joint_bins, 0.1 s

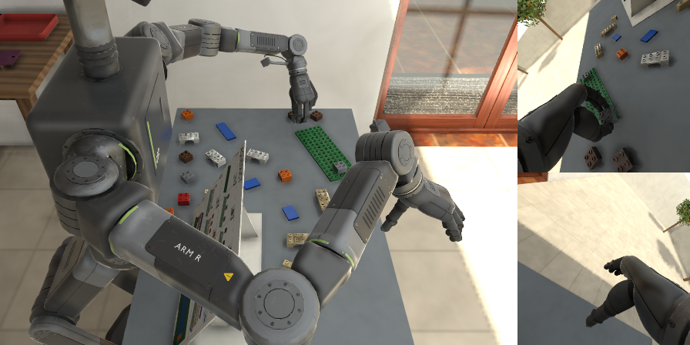R joints 83 37 -75 96 -126 81 -123, 568 -146 1047, 0 0 -100, 100 0 0, 96, tips 15 -12 123, 21 106 124, 4 106 125, -13 107 122, -28 104 102. L joints 37 65 -44 55 115 -77 -98, 407 513 825, 0 -1 -100, -31 95 -1, 26, tips 15 -26 124, 23 -66 125, 6 -66 125, -10 -42 56, -22 -41 52. Torso joints 335. Base. Camera 258 -676 1688, 1 73 -69, 100 -1 0

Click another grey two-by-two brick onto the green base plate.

128 128 128 128 128 128 128 255 128 128 128 128 128 128 128 128 128 128 128 128 128 128 128 135 118 127 117 123 129 129 29 128 128 128 128 128 128 128 128 128 128 128 128 128 128 128 128 128 128 128
